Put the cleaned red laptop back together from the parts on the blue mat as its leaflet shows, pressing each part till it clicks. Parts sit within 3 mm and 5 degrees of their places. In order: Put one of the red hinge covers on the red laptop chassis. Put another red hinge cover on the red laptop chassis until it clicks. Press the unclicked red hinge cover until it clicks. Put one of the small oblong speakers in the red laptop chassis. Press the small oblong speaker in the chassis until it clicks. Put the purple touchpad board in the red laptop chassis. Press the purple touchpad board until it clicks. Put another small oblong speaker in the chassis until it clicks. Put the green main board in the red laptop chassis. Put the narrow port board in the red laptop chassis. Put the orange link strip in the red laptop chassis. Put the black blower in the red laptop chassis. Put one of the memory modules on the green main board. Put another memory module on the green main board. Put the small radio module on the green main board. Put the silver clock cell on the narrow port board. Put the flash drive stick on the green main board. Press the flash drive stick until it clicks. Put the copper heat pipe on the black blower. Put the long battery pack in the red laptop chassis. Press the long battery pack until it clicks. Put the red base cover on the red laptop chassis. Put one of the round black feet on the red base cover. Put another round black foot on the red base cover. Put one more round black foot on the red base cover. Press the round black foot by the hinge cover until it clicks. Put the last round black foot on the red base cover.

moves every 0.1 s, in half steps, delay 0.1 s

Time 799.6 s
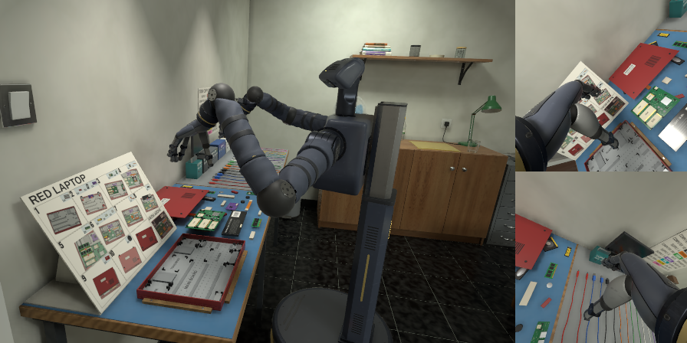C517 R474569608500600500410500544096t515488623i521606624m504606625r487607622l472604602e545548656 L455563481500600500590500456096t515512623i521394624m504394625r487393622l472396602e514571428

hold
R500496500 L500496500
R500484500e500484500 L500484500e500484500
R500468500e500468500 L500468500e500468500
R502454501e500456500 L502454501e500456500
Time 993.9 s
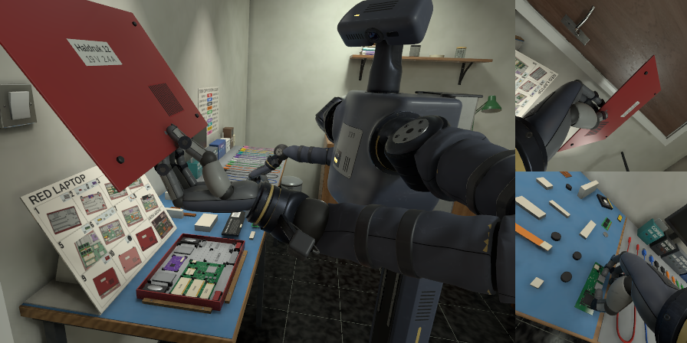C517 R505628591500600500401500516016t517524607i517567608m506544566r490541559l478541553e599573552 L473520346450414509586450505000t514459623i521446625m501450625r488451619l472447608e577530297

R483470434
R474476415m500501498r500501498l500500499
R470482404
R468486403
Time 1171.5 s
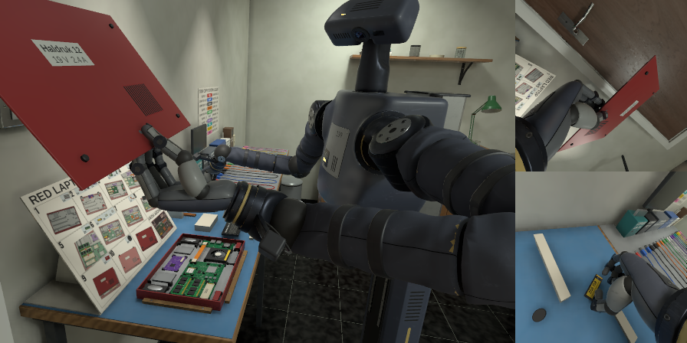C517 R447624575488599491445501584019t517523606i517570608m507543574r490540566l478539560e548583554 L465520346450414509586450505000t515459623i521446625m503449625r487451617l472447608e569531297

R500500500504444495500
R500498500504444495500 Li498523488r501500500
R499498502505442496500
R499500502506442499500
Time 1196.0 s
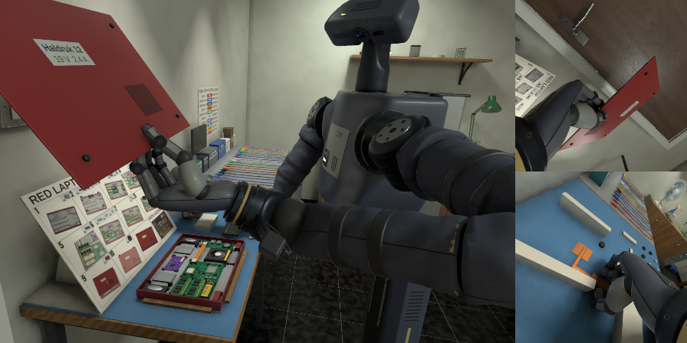C517 R443632523500600500525500597016t517525607i518568607m506544575r490540566l478539560e516602495 L465520346450414509586450505000t514459623i520447625m503449625r488450619l472447608e569530297

R500502500
hold
hold
Ri499501501
R500502500502500501500
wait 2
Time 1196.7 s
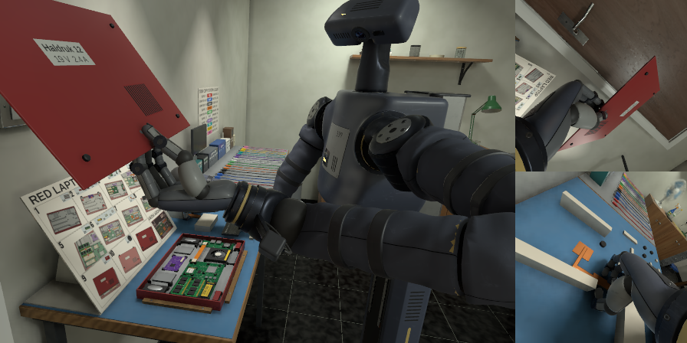C517 R443632523499600501525499597016t517525607i517568607m506544575r490540566l478539560e516602495 L465520346450414509586450505000t514459623i520447625m503449625r488450619l472447608e569530297

Rt500505500i500495501
hold
hold
Rt500502500i501495500
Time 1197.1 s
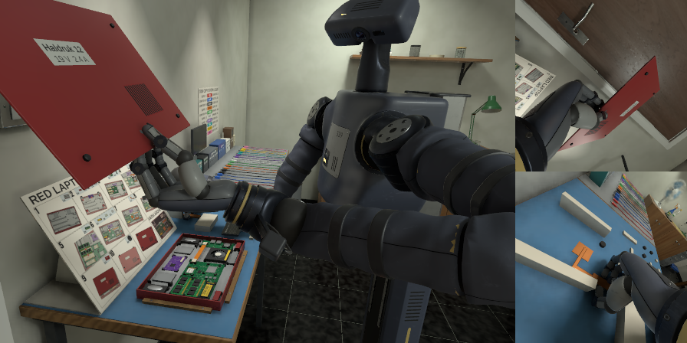C517 R443632523499600501525499597010t517529607i517565608m506544575r490540566l478539560e516602495 L465520346450414509586450505000t514459623i520447625m503449625r488450619l472447608e569530297

Ri501495500
Rt500502500i501495500
Rt500503500i499500500
Rt500500499i500499499
R500502500t501503498i501495498m500500498r500500498l500500498
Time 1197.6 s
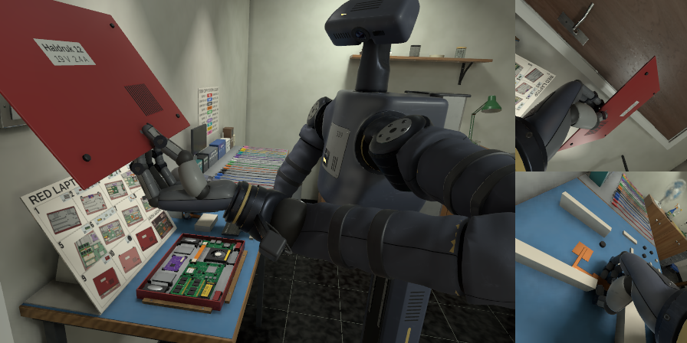C517 R443632523499600501525499597006t517531606i518561607m506544574r490540566l478539560e516602495 L465520346450414509586450505000t514459623i520447625m503449625r488450619l472447608e569530297

Rt501506496i502491496m500500497r500500497l501500497
Rt501508496m500500497r500500497
Rt500509496i501491496m500500497r500500497l501501497
Rm500500497r500500497
Ri501490496m500500497r500500497l500500498
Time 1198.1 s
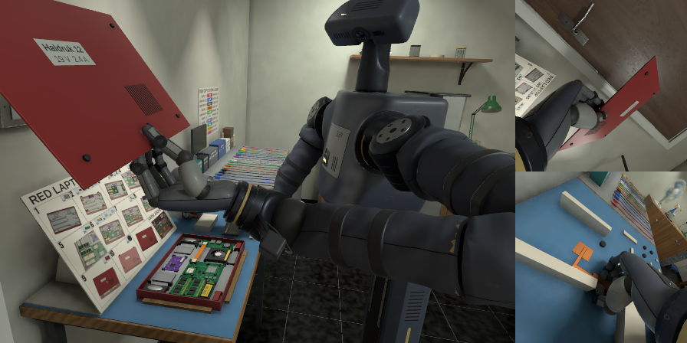C517 R443632523499600501525499597004t518532606i518560608m506544570r490540562l479540556e516602495 L465520346450414509586450505000t514459623i520447625m503449625r488450619l472447608e569530297

Rm500500497r500500497l500500498
R502494501
R503484502i502490495m500500497r500501497l500501498
R512474514
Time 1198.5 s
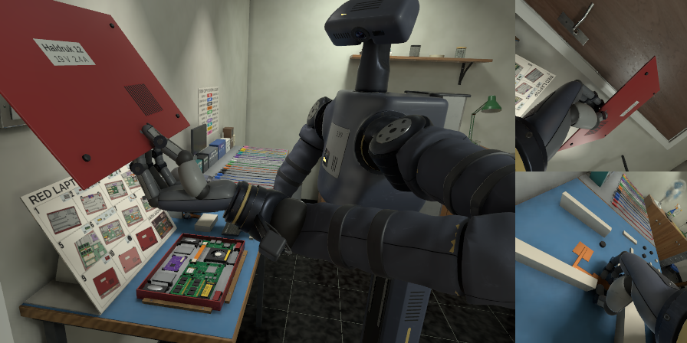C517 R443631523499600501525499597004t517532607i518560608m506544567r490540559l479540554e516602495 L465520346450414509586450505000t514459623i520447625m503449625r488450619l472447608e569530297

R527468531m500500497l500501498
R548466526e527514498
R569462505500498500500m500501498r499501499e539522452
R576466473498486499500e555526438
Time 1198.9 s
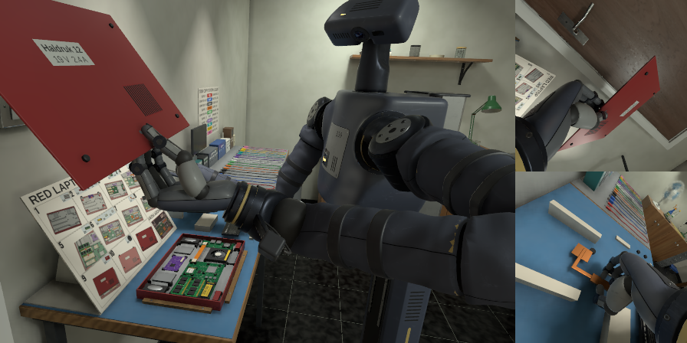C517 R451624528499600500525500597004t517532606i518560608m506544564r490541557l478541552e522605493 L465520346450414509586450505000t514459623i520447625m503449625r488450619l472447608e569531297

R565474444498464499500e572526459
R552482429498450499500r500502499l500501499e578524487
R545488421496444499500e577520498
R540492415494442498500e572516497
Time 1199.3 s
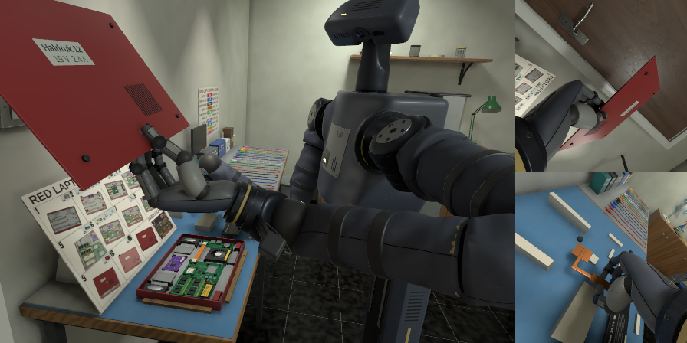C517 R465618516499600499496501600005t517532606i518560608m506545563r490543556l478542551e538610488 L465520346450414509586450505000t514459623i520447625m503449625r488450619l472447608e569531297

R536494410494442498500e565510494
R532494406494442498500e557506508
R531496403494442498500e549504515
R530500402495442496500e542502507
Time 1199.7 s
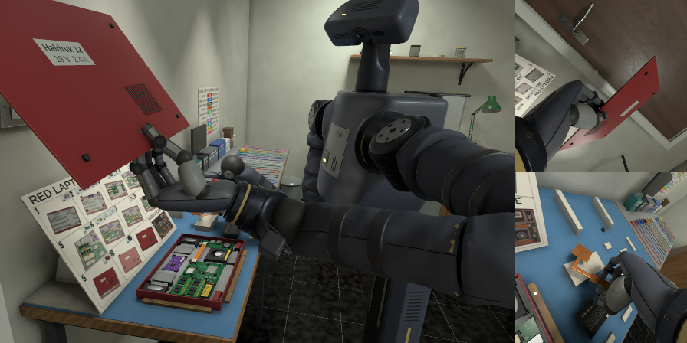C517 R473617495502600495453505588005t517532606i518560608m506545563r490543556l478542551e551612490 L465520346450414509586450505000t514459623i520447625m503449625r488450619l472447608e569530297

R528500401495442496500e534502501
R528500398495442496500e527500498
R526502397495444496500e520500497
R523504397496446495500e511500496
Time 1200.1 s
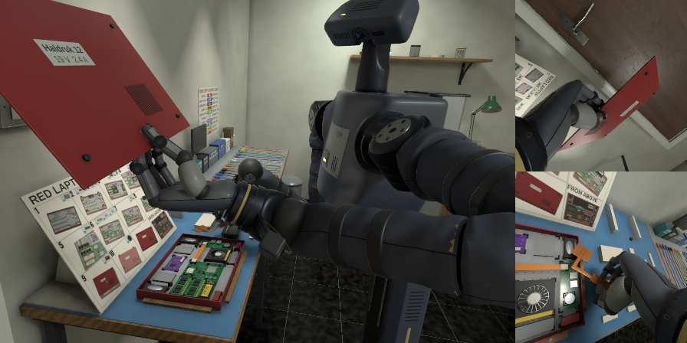C517 R481617473507600495420509559005t517532606i518560608m506545563r490543556l478542551e558612490 L465520346450414509586450505000t514459623i520447625m503449625r488450619l472447608e569531297

R521508400496448495500e502500494
R518510411496452495500
R515512428497462498500
R509514449498474499500
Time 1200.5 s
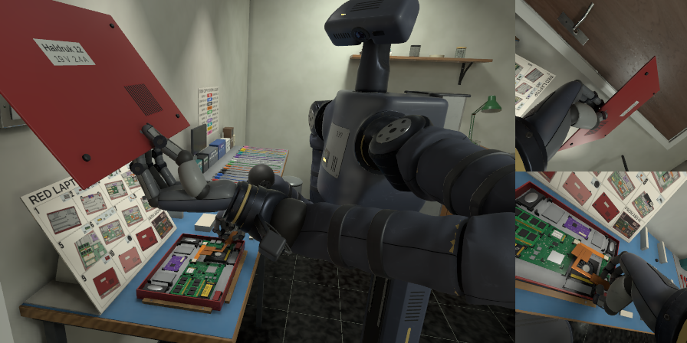C517 R486619453512599497404513526005t517532606i518560608m506545563r490543556l478542551e558612488 L465520346450414509586450505000t514459623i520447625m503449625r488450619l472447608e569530297

R505520474498486499500
R502516491
R500508500
hold
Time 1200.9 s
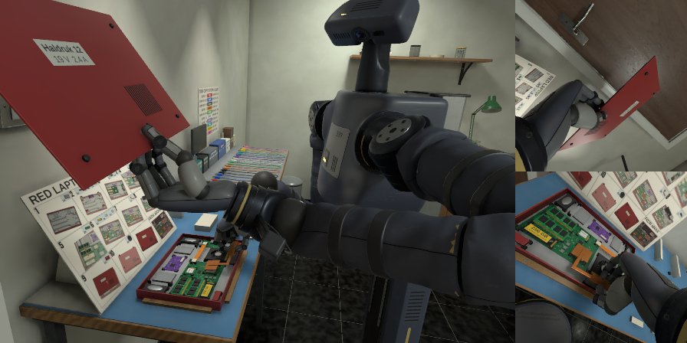C517 R488622448513599498402513517005t517532606i518560608m506545563r490543556l478542551e559612489 L465520346450414509586450505000t514459623i520447625m503449625r488450619l472447608e569530297

hold
hold
hold
R500502500497500500500
R500502500495500504500
